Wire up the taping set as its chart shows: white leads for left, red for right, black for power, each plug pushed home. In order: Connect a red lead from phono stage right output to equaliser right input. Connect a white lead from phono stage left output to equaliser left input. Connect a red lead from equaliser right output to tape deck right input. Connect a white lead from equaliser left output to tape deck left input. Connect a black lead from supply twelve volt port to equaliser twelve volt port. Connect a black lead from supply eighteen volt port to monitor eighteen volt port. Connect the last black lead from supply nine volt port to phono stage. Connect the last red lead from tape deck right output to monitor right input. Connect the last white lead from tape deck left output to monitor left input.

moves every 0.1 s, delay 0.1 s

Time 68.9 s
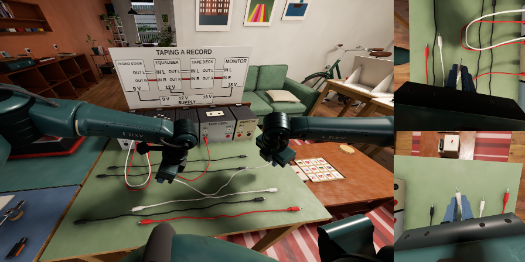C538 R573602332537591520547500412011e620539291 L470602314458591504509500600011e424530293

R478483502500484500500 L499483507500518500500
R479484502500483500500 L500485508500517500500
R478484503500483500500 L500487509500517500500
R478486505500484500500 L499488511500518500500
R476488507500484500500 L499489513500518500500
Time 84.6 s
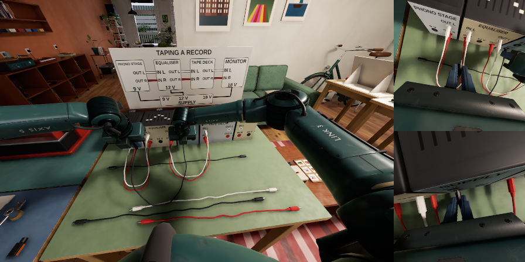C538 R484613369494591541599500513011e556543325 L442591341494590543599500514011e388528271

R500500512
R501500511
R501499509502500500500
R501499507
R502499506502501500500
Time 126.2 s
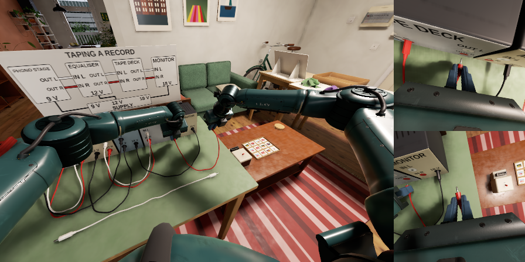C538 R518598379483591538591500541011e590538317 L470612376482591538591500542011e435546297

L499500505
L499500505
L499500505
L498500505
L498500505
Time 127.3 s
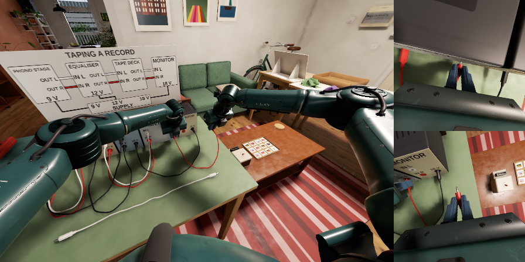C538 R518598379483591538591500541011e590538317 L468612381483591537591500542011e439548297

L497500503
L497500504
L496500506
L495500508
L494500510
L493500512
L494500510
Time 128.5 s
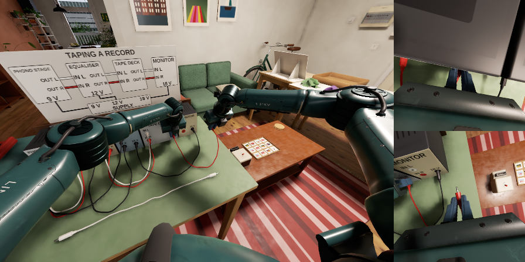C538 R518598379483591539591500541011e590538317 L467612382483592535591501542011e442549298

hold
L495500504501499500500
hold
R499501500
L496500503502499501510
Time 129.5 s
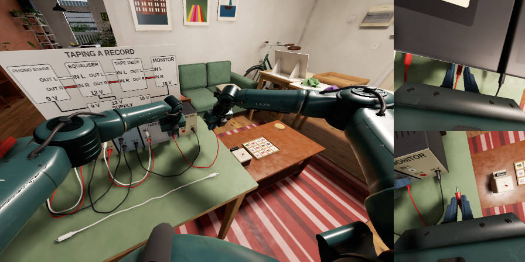C539 R518598379483591538591500541011e590538316 L467607381482591536590500543021e439546297

R494500499 L502458480500499500500
R492501499 L492466471499495500500
R491501498 L481478462499491501500
R489501498 L474490458500488501500
R487501498 L471498456500486500500
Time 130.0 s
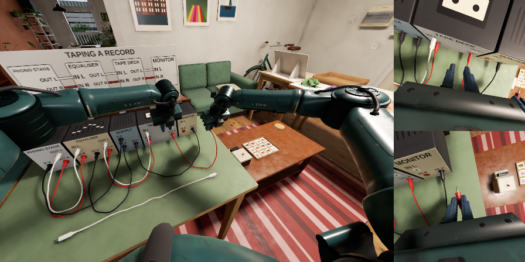C538 R514598378483591539591500541011e588538318 L464590365479591535586501551021e425532294

R486501498 L469502456499484500500
R485501497 L469503458499483501500
R485501497 L471505460499482501500
R484501497 L473506462499482501500
R484501497 L475507464499482500500
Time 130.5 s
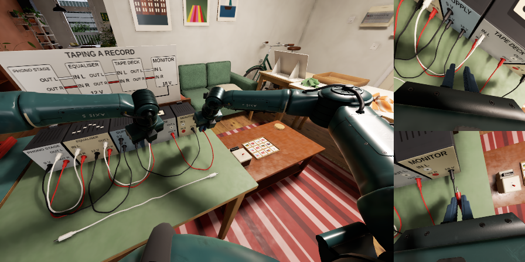C538 R505599376483591539591500541011e581539320 L447592340468591526564501577021e404528284

R484502497 L476507465500482500500
R485502498 L476507465500482501500
R485502498 L476506466499482501500
R484503498 L477506466499482501500
R484504499 L477507466500482501500
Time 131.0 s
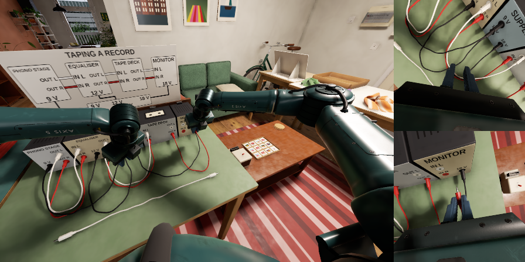C538 R497600375483591539591500541011e574539322 L434595321460591514535501594021e393529276

R485505499 L477507466500482500500
R486507500 L477506466499482500500e483502482
R488509502 L478506466499482501500e483501481
R490511504 L478506467500482501500e482504479
R494513505 L478506466500482501500e482504477
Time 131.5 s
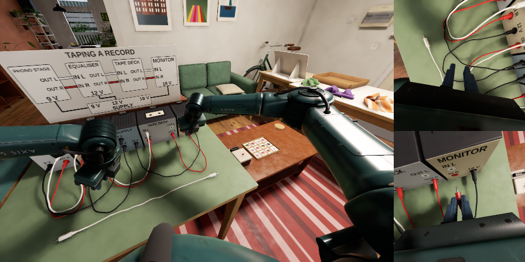C538 R490604375483591539591500541011e568541324 L423599304457590501505501600021e385530267

R496513506 L478506466500483500500
R497513506 L479507467500483500500
R497511506 L479510467499482501500
R498509506 L480516468499482501500
R498507506 L482521471500483501500
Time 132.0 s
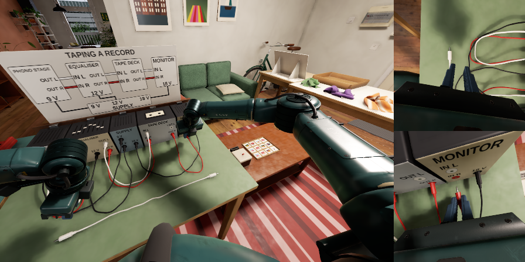C538 R488611379483591539591500541011e563546324 L410605283459590486468501595021e374535249

R497505505 L485524476500486500500
R497504505 L489522483500489500500
L495513491
hold
L500500501500500500500
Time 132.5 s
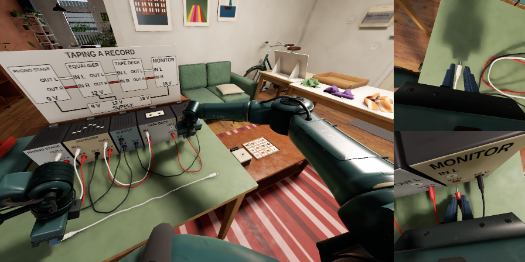C538 R486613381483591539591500541011e561547324 L406614275462590479453500588021e371540243

L500500501
R500500501499500500500
R500500502
R499500503
R498499505
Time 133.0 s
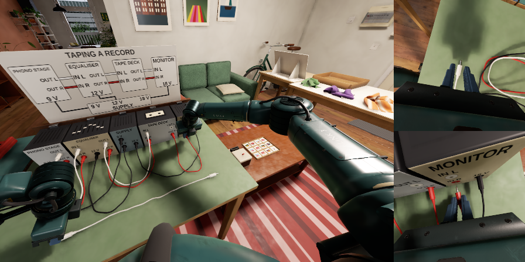C538 R486613381483591538591500541011e560547324 L406614275462590479453500588021e371540243

R498499505
R499499505
R499499505
R498500505
R497500505
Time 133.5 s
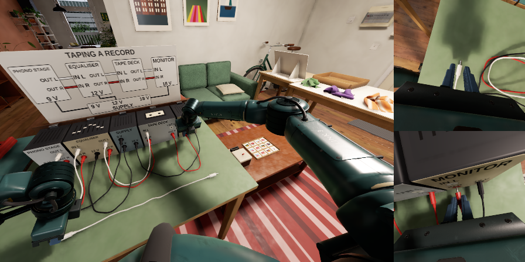C538 R486613384483591538591500541011e558547324 L406613275462590479453500588021e371540243

R497499506
R498500506
R498500505
hold
hold
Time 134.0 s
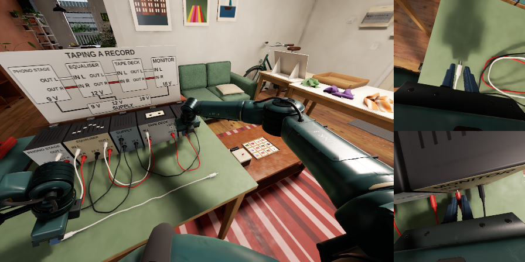C538 R485613386483591537591500541011e556548325 L406613276462590479453500588021e371540243

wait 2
R499499504
R498499506
R497499508
R496500510502500501500
R495500511
R496499510
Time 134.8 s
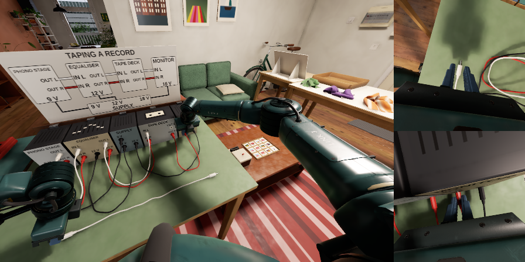C538 R484613387483591537591500541011e554548325 L406613276462590479453500588021e371540243

R496499511
R496499509502500501500
R497499507
R498499505
R499499504502500501500
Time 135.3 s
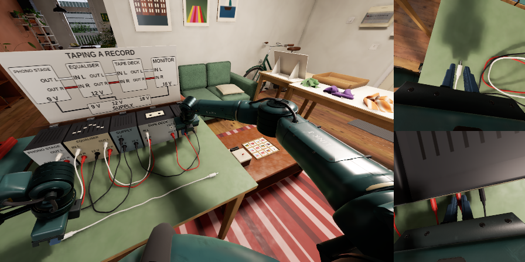C538 R484613387484592536591500541011e553549325 L406613276462590479453500588021e371540243

hold
hold
R500499502501500501510
R501497499
R503487493
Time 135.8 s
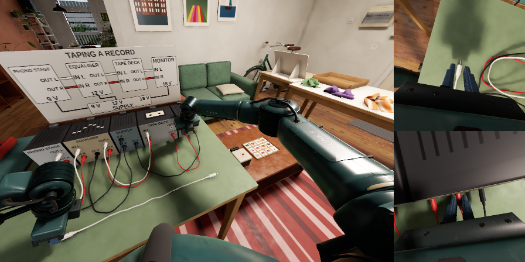C538 R484613387483592536591500541018e553548324 L406614275462590479453500588021e371540243

R507477486
R512475475501504500500
R517482466500509500500
R519493465500514500500
R518502469499517500500
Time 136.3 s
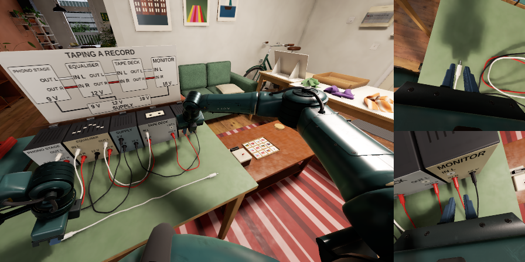C538 R490603375486591539595500532021e565541324 L406614275462590479453500588021e371540243

R516505473499518500500
R514504476500518499500
R513504478500518499500
R513504479499518500500
R512503480499518500500
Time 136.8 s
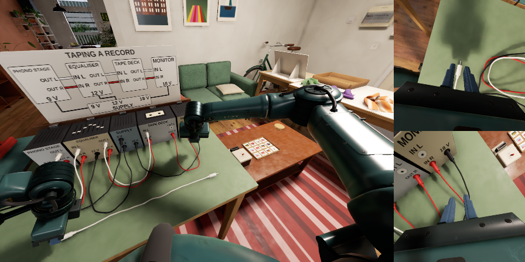C538 R499605360502591542600500495021e571539323 L406614275462590479453500588021e371540243

R512503481500519499500
R511503481500518499500
R511503480499518500500
R511502480499518500500
R511502481500518500500
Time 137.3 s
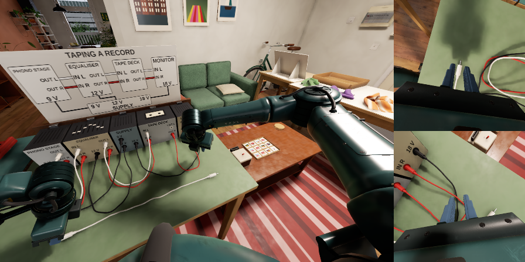C538 R505606350515591539593500464021e570540323 L406613275462590479453500588021e371540243

R511503481500518500500
R511503481500518499500
R511502480500518499500
R511502480500518500500
R511504481500518500500
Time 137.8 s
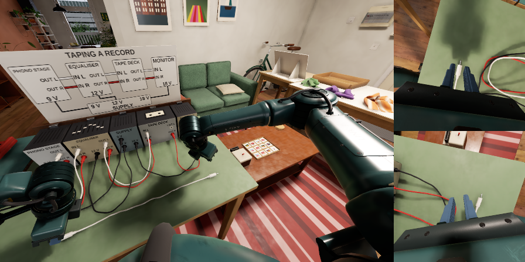C538 R512607339529590532574500432021e570542323 L406614275462590479453500588021e371540243

R510504481500518500500
R510505480499518500500e499503501
R510506481500518499500e499498501
R509511482500518499500e497496501 Le500499500
R508513484500517500500e498502501
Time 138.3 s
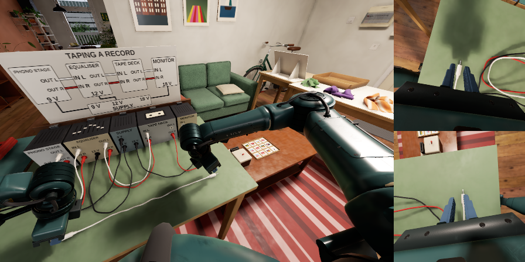C538 R517611329538590522549500413021e570544323 L406614275462590479453500588021e371540243

R505509491500510500500e500503500
hold
hold
R500500500499500500500
hold
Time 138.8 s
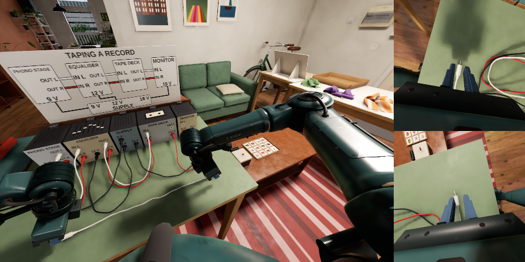C538 R519613326540590517538501408021e569543323 L406614275462590479453500588021e371540243

hold
R495509504500501501500 L500509501
R492518508 L500518502501501499500
R494519506 L500519502
R497514502500500501500 L500513500
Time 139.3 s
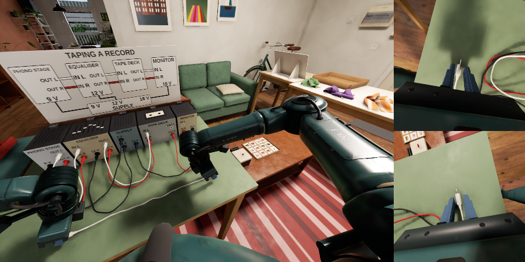C538 R517618328540590516537500407021e568546324 L406619276462590480453500589021e371541244

R499508500 L500507500
hold
hold
R500502500500500500479 L500502500500500499479
hold
hold
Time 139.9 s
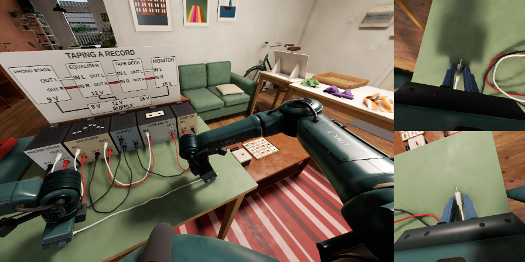C538 R517621328539591516537500407017e567548324 L406621276462591481454499589016e371543244

hold
hold
hold
R497489501500499501500 L506488503500502500500
R495476501500497501500 L512474508500504500500
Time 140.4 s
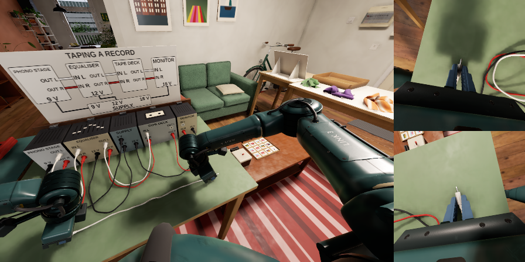C538 R516621328539591516537500407011e567548324 L406620276462591481454500589011e371543244

R497471505501491500500 L519469517500509500500
R500474510501486499500 L524472523499515500500
R502478514500484500500 L525477526499518500500e515484530
R503480515500484500500 L525480525500518500500e517485528
R504481515500484500500 L524481525500518500500e517487525
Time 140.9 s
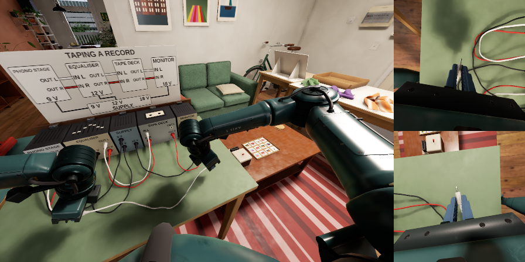C538 R516605333534591525559500419011e571538323 L419604289458591492480500598011e379534259

R504482514500484500500 L524482525500518500500e517488523
R504483514501484500500 L524482525500517500500e517487521
R504484515501485500500 L525482525500517500500
R503485515500484500500 L525482526500518500500
R503485515500484500500 L525483526500518499500
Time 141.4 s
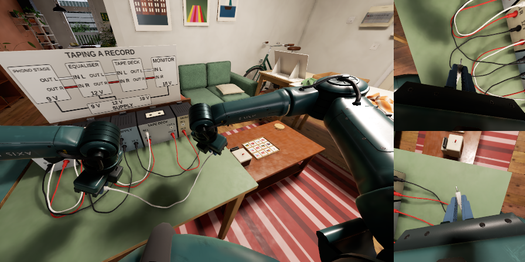C538 R518597341526591533579500438011e577533321 L431595302457590504510500599011e387529269

R503487515501484500500 L525484527501518499500
R503489516501484500500 L525486529501518500500
R502491517500484500500 L525490533500518500500
R502493518500485500500 L525494536500518500500
R501496518500484500500 L526498540500518499500
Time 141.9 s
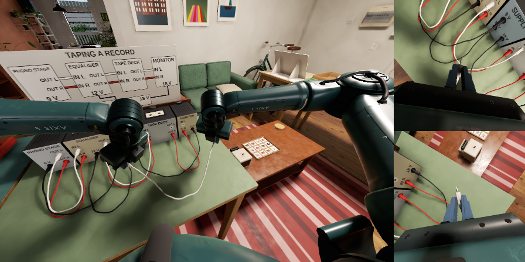C538 R519590351513591540595500468011e586531318 L446587320462591519547501588011e399524280

R501498519501484500500 L527501543500518499500
R501500520501484500500 L526503545501517500500
R501502520500484500500 L526504546501517500500
R500505521500484500500 L527504547501518499500
R499507521501484500500 L527504547501518499500
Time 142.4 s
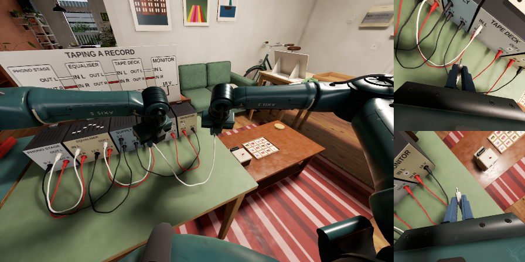C538 R519590360502591542600500495011e590532316 L459588343470591529571501571011e411527287

R499508522501484500500 L526505546501518500500
R499509522500484500500 L525507546501518500500
R499509522500484501500 L520514544500515499500
R499509522501485501500e501504500 L513521541500511499500
R500509521501485500500 L503524532501507500500
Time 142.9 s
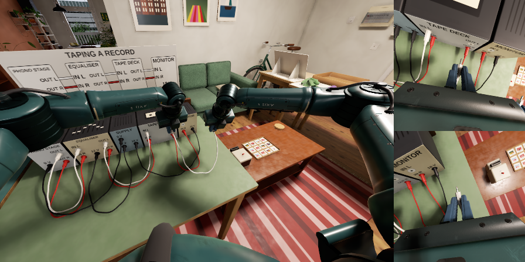C538 R519595373488591540597501526011e592536316 L471593368481591537589501546011e427533295

R500508519500486500500 L495523522
R499505512500491500500 L494515512
hold
hold
hold
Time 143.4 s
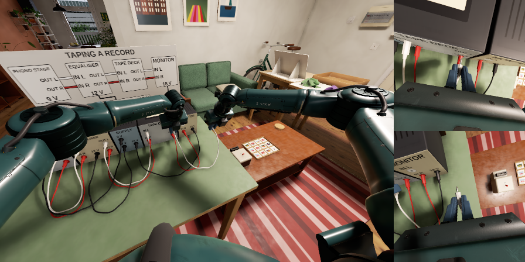C538 R519598379482591538591501541011e590538317 L470601376482591538591500542011e434541297

hold
hold
L499500501
L499500503
L499500504
L499500504500499500500
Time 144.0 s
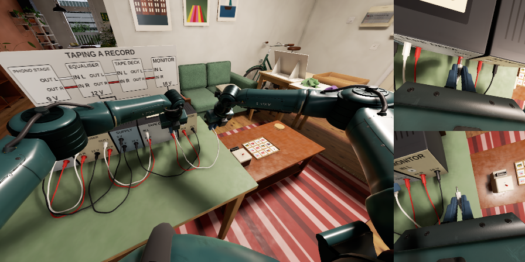C538 R519598379482591538591501541011e591538316 L470601377482591538591501542011e434541297

L499500504
L498500504
L498500505
L498500505
L498500505
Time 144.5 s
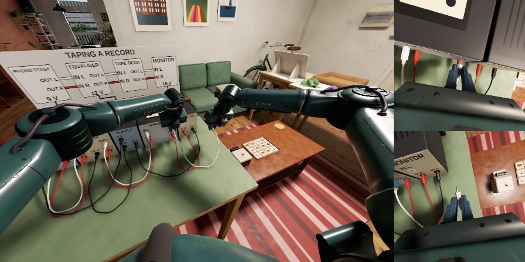C538 R519598379482591538591501541011e591538316 L469601379482591538591500542011e436542297

L497500505
L497500505
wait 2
L498500502
L497500503
L497500505
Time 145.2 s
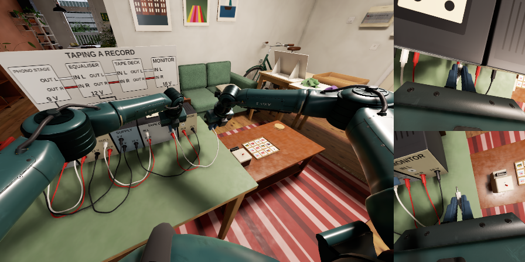C538 R519598379482591538591501541011e590538317 L468601381482591538591501542011e438542297

L496500507
L495500508501500500500
L494500510
L494500511
L494500510
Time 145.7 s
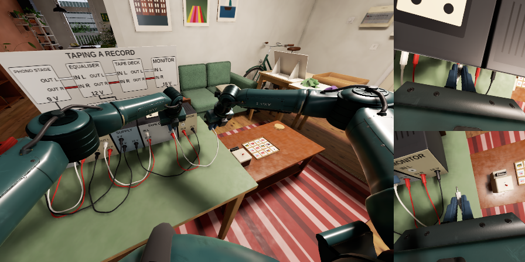C538 R519598379482591538591501541011e590538317 L468601382482591537591501542011e440543298

L493500512
L493500511
L493499508503499501500
L494499506502499501500
R500501501 L494499505
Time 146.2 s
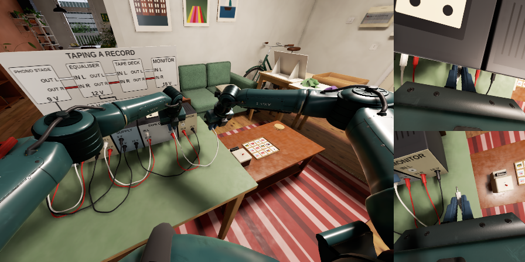C538 R519598379482591538591501541011e590538317 L467601383483592536591501542011e441543298

hold
hold
L496499502502499501510
L497497499
R497500500 L500487494
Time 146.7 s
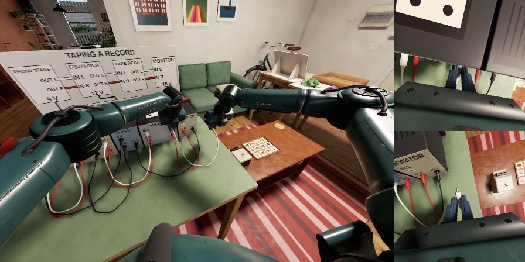C538 R519598379482591538591501541011e590538317 L467601382482592536591501542013e440543298

R495500499 L503476488
R493500499 L498473475500499500500
R492500499 L488477465500498500500
R491500499 L476485461500497500500
R490500499 L467492461500496500540
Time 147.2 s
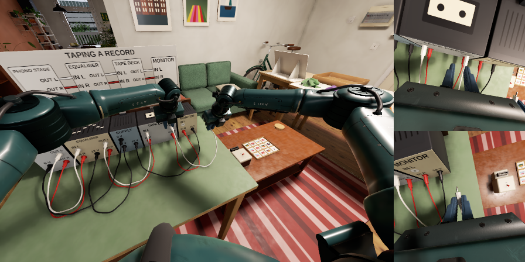C538 R516598379482591538591501541011e589538317 L466590372481591537590501544021e427534295

R489500499 L463495462499495500540
R488500499 L462496462499494500540
R486500499 L462496462499494500537
R486500498 L462496462499493500500
R486500498 L462495462500492500500
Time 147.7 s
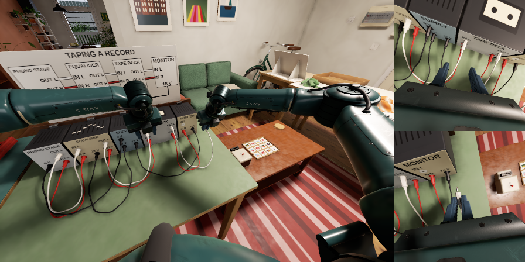C538 R509598378482591538591501541011e583538320 L445586348477591535585500553056e398528280

R486500499 L462494462500492501500
R486500499 L462494462499492501500
R487500499 L462494462499492500500
R486500498 L462494463500491500500
R486500498 L462494462500491501500
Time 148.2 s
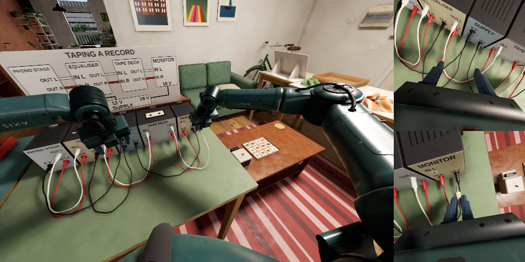C538 R502598377482591538591501541011e578538321 L427583329473591533577500564070e384527264

R486501499 L462494462499491501500
R486501500 L462494462499491500500e479503454
R486501500 L462494462499492500500
R487501501 L462493462500492501500
R487502502500500499500 L462493462500491501500
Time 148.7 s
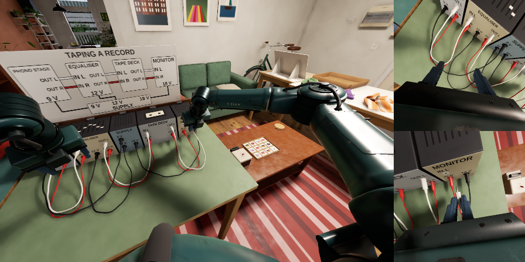C538 R494599377482591538591501541011e571538323 L407580308468590528566500575070e371529239

R487502502 L463494463500491500500
R490503504 L463494463499491500500
R493504506 L463494462499491501500
R495504506 L463498462500491501500
R497504506 L464502464500491501500
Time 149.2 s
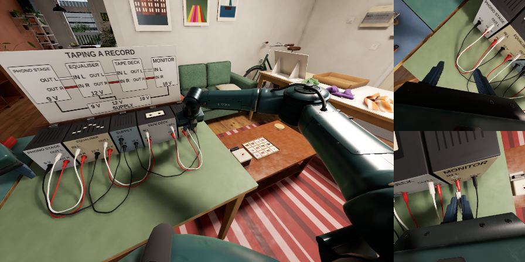C538 R488600379483591538591500541011e564539324 L387576287463590523553500585070e368540211

R498503506 L469507469500492500500
R498503505 L477511477500494500500
L487508488e506512486
L496503496e502506497
hold
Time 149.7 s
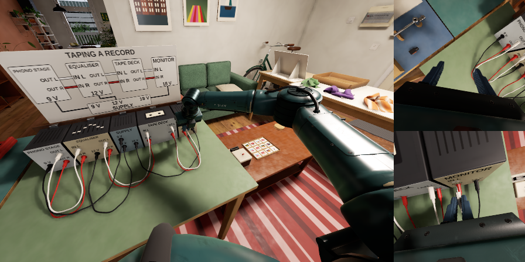C538 R487602381483591538591500541011e562541324 L372580272461590519542499591070e373550193

L501500500
L501500500500499500500
R499500502
R499500504
R499500504
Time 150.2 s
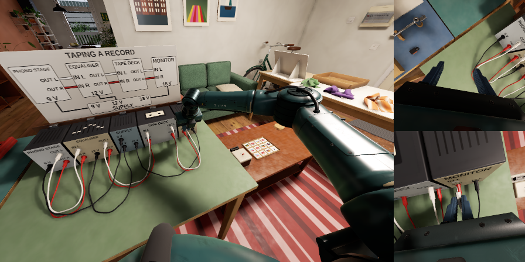C538 R487602381483591538591500541011e561541324 L372580272460590518541500591070e373550193

R499500504
R498500504
R498500504
R497500505
R498500505
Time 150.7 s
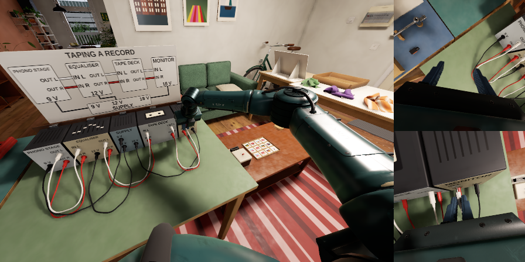C538 R486602384483591538591500541011e559541324 L373580272460590518541500591070e373550193

R498499506
R498500506
R498500505
hold
hold
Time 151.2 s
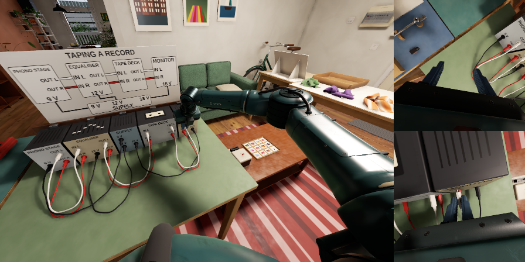C538 R485602385483591538591500541011e557542325 L372580272460590518541500591070e373550193

hold
R499500504
R499500506
R498500507
R497500509
R496500511
R496500510
